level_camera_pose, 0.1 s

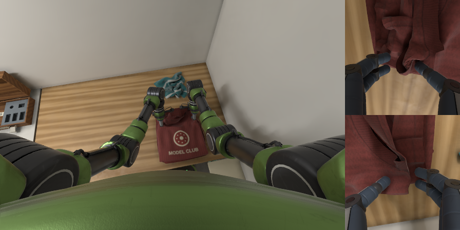R 125 942 397, -1 100 8, -17 -8 98, 41, tips 0 -30 145, 12 29 146, -12 29 146. L -75 941 355, -1 100 9, 16 9 -98, 41, tips 0 30 145, 12 -28 146, -12 -28 146. Base. Head 0 68. Camera 1026, 0 93 37, 100 0 0
R531736349499600508483492598041t500500500i500500500m500500500 L481735339499600509516509402041t500500500i500500500m500500500 B500500500 E500500

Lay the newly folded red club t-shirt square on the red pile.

R531736350500600500483500599042i500501501m500501500 L481736339501600501516500401042t500501500i500499500m500499500 E499500
